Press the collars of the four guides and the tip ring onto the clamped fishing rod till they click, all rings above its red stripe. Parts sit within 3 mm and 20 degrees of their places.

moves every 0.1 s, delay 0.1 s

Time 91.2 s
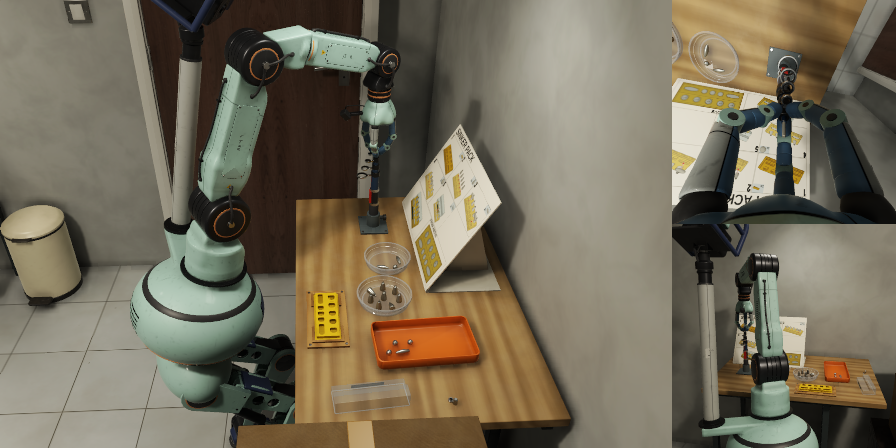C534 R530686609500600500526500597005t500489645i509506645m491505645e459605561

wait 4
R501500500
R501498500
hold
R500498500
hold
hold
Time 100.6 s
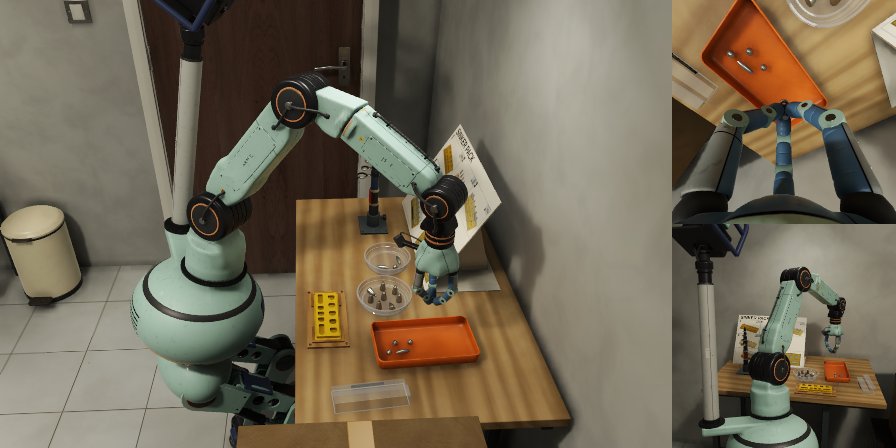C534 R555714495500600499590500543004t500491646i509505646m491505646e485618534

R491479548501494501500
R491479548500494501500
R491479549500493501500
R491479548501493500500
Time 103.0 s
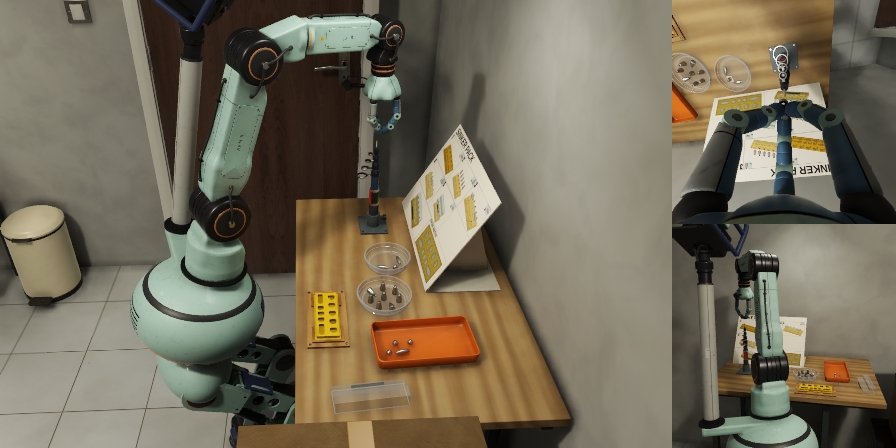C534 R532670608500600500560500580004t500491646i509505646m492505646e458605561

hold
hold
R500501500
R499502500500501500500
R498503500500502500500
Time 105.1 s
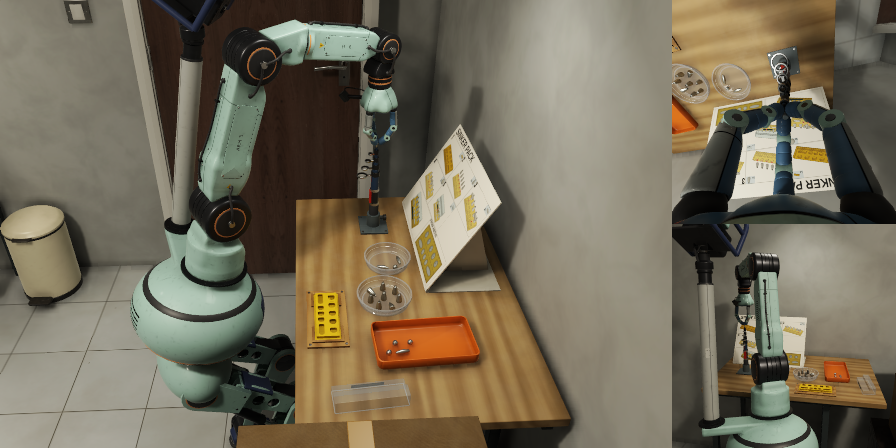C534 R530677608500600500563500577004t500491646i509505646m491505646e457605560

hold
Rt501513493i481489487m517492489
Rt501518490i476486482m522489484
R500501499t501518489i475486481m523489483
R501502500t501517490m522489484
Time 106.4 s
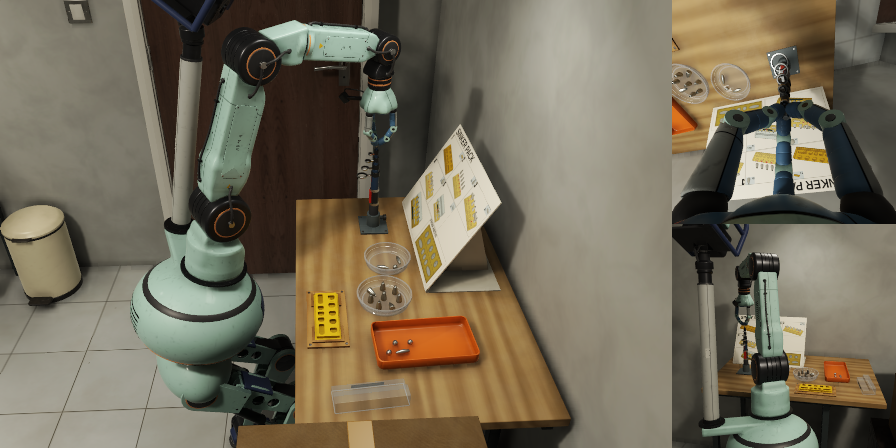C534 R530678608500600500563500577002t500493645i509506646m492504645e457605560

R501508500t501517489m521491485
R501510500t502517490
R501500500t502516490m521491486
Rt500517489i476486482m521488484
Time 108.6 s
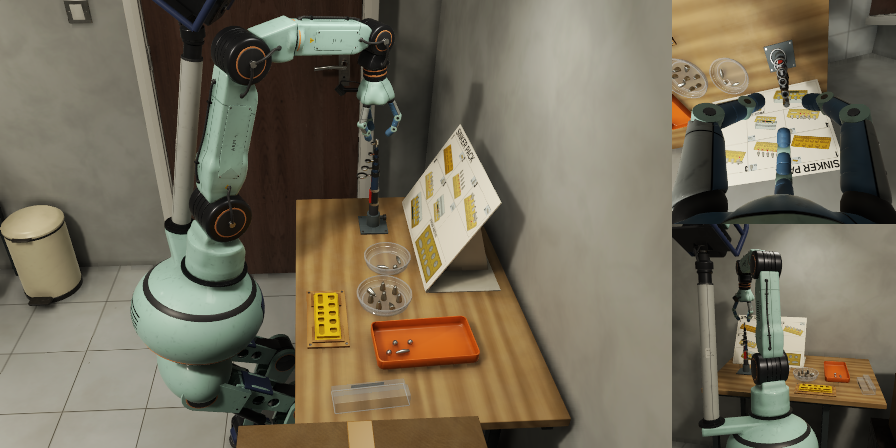C534 R529670607509599505563490577058t500462647i532518647m468518646e452603557

R483484490510500484500
R484487490509500484500
R484489490509500485500
R484489490509500485500
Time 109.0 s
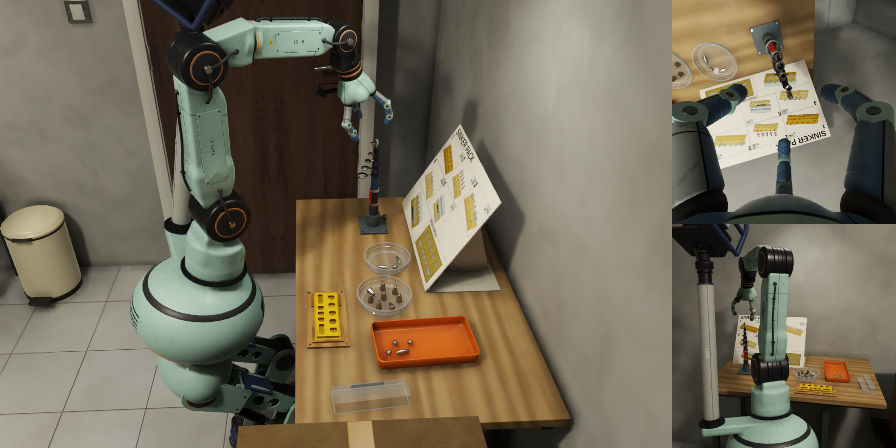C534 R522663603532593519557465574091t500447647i546527647m454527647e432601543

R484489490509500484500
R483489490509500484500
R482490490509500485500
R482490490510500485500
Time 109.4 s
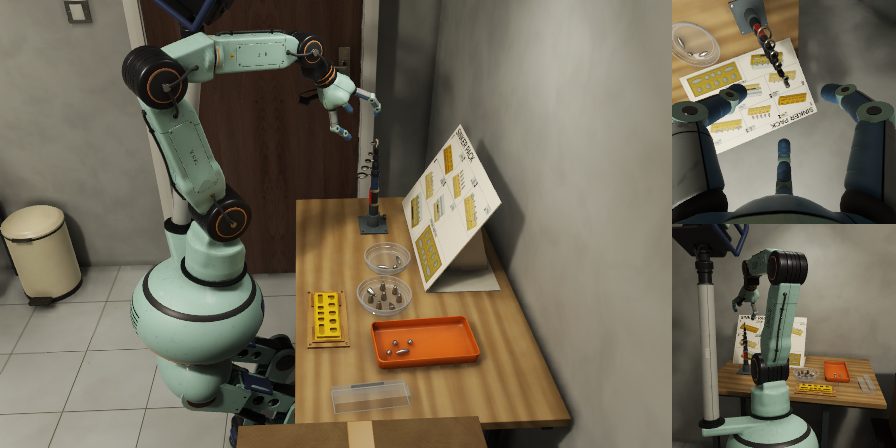C534 R515657599553579531546442567091t500447647i546527647m454527647e414605529

R482490489509500485500
R483490489508500486500
R485491491507500489500
R491495495504500494500
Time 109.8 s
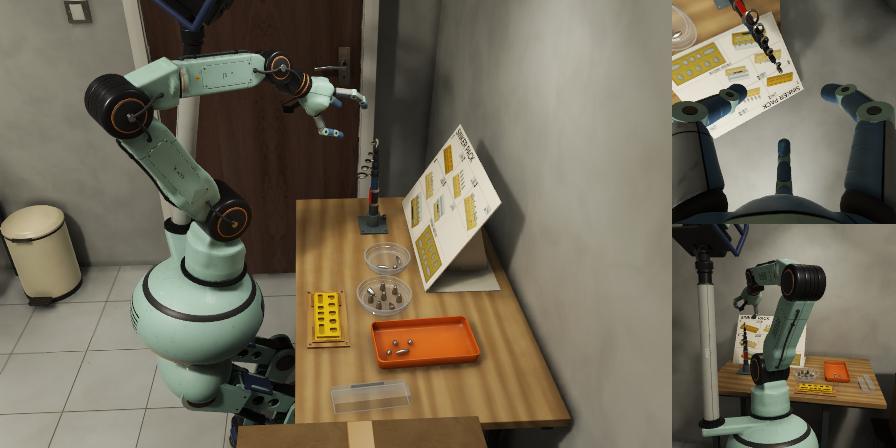C534 R509653595567563540533427559091t500447647i546527647m454527647e399614515

hold
hold
hold
hold
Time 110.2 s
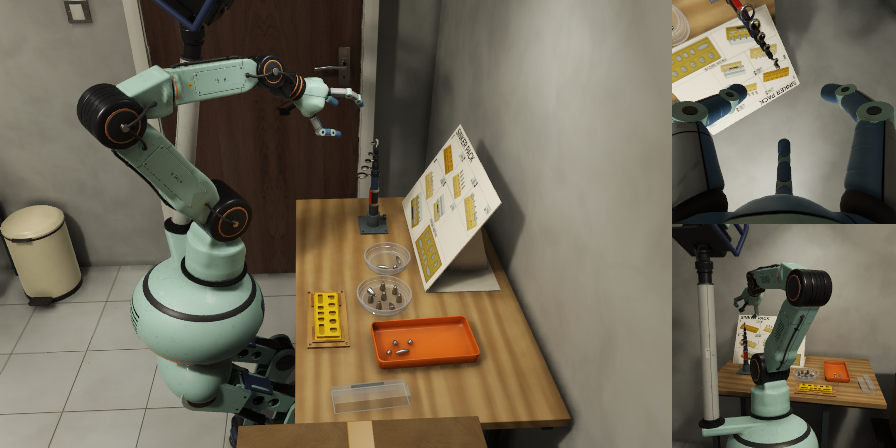C534 R507651594570557542529423557091t500447647i546527647m454527647e396617510

hold
hold
hold
hold
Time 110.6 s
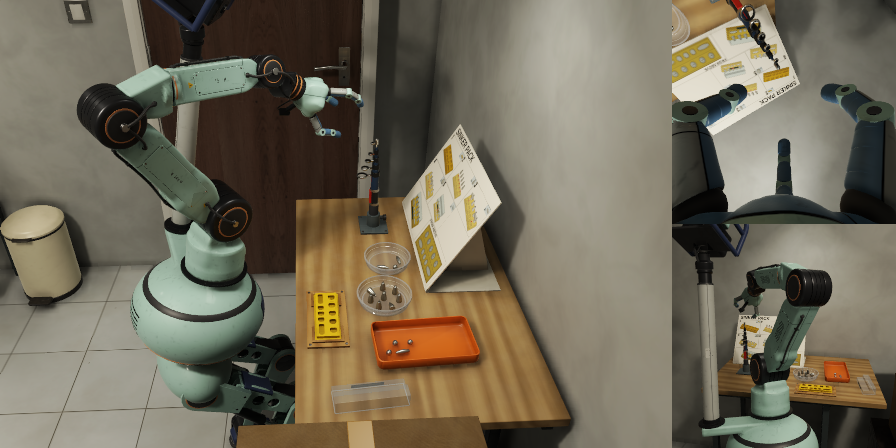C534 R507651594570557542529423557091t500447647i546527647m454527647e396617510

hold
hold
hold
hold
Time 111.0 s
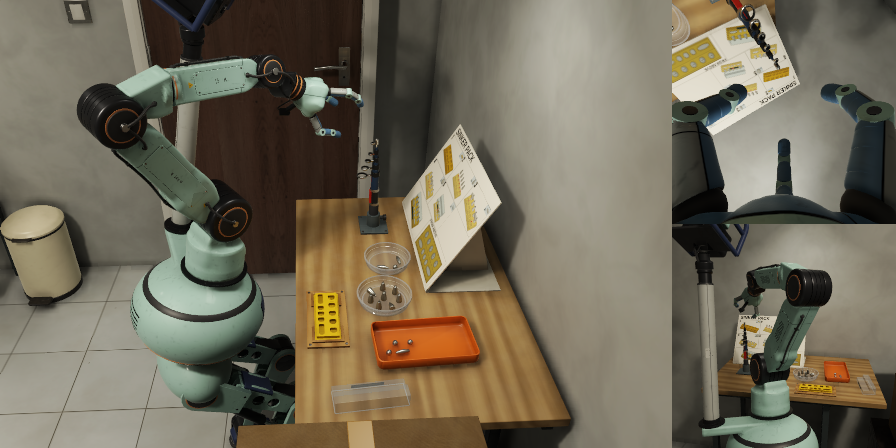C534 R507651594570557542529423557091t500447647i546527647m454527647e396617510

done
